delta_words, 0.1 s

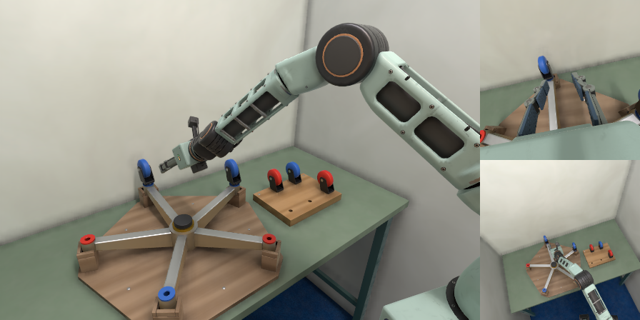R -196 456 854, -52 58 63, 77 0 64, 57. Base. Camera 647, 1 46 89, 100 -1 0

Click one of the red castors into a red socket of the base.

R right 54 up 9 near 3 tipnear 1 B500500500
